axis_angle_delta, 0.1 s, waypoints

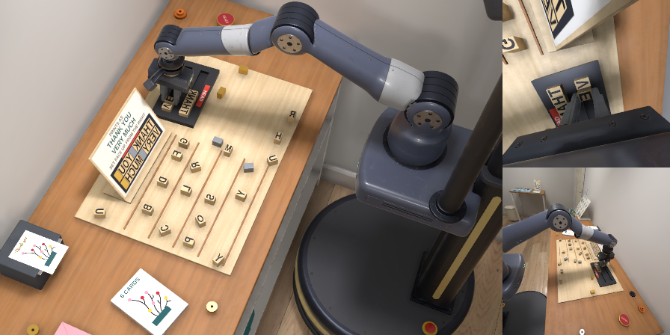R 717 62 42, 6 1 -100, 100 5 6, 24. Base. Camera 114 1169 1617, 17 -52 -84, -93 -37 4

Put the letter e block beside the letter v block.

position: 0.2 0.3 -0.7; rotation: -0.07 1.00 0.00 3.1; gripper: 1.5
base: 0.0 -0.1 0.0
